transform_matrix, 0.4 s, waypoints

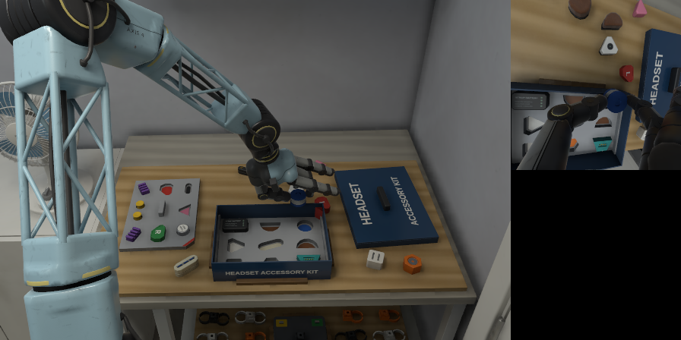R 595 -397 108, 19 -27 -94, -15 -96 24, 34, tips 0 8 167, 30 126 155, 0 65 178, -30 126 155. Base. Camera -302 -151 943, 77 -15 -63, -22 -98 -3
matrix: 0.971 -0.148 0.189 0.595 -0.094 -0.959 -0.269 -0.397 0.221 0.243 -0.944 0.108; gripper: 0.034; thumb: 0.000 0.008 0.167; index: 0.030 0.126 0.155; middle: 0.000 0.065 0.178; ring: -0.030 0.126 0.155
base: 0.000 0.000 0.000

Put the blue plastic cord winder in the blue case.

matrix: 0.883 -0.463 0.076 0.577 -0.417 -0.850 -0.323 -0.411 0.214 0.253 -0.943 0.103; gripper: 0.018; thumb: 0.000 0.012 0.165; index: 0.030 0.126 0.156; middle: 0.000 0.052 0.179; ring: -0.030 0.127 0.155
